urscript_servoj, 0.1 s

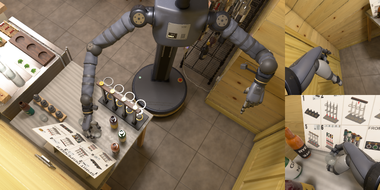R joints 31 54 -44 62 92 -19 25, 643 -442 45, 36 57 -74, 85 -53 0, 36, tips 15 20 124, 24 72 125, 6 71 125, -10 40 58, -21 40 52. L joints 54 58 -19 109 70 -97 16, 521 340 381, 0 0 -100, -97 26 0, 72, tips 15 12 123, 15 -106 124, 6 -44 74, -10 -40 66, -21 -39 60. Torso joints 740. Base. Camera 1017 -204 1463, -42 2 -91, -5 100 4
servoj([0.5494, 0.9379, -0.7763, 1.0784, 1.6046, -0.3339, 0.4350]) # right
rq_move(158) # right
set_thumb([0.015, 0.020, 0.124]) # right
set_index([0.024, 0.072, 0.125]) # right
set_middle([0.006, 0.071, 0.125]) # right
set_ring([-0.010, 0.040, 0.058]) # right
set_little([-0.021, 0.040, 0.052]) # right
servoj([0.9395, 1.0174, -0.3252, 1.9050, 1.2218, -1.6935, 0.2743]) # left
rq_move(64) # left
set_thumb([0.015, 0.012, 0.123]) # left
set_index([0.015, -0.106, 0.124]) # left
set_middle([0.006, -0.044, 0.074]) # left
set_ring([-0.010, -0.040, 0.066]) # left
set_little([-0.021, -0.039, 0.060]) # left
set_torso([0.740])
set_base([0.000, 0.000, 0.0000])

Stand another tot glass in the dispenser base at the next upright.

servoj([0.5455, 0.9819, -0.7786, 1.1288, 1.5833, -0.3374, 0.4864]) # right
rq_move(197) # right
set_thumb([0.017, 0.040, 0.120]) # right
set_index([0.023, 0.061, 0.123]) # right
set_middle([0.006, 0.062, 0.122]) # right
set_ring([-0.010, 0.041, 0.057]) # right
servoj([0.9387, 1.0184, -0.3242, 1.9066, 1.2226, -1.6935, 0.2750]) # left
rq_move(65) # left
set_index([0.015, -0.107, 0.124]) # left
set_middle([0.006, -0.044, 0.075]) # left
set_little([-0.021, -0.038, 0.060]) # left
set_base([0.000, 0.000, 0.0005])
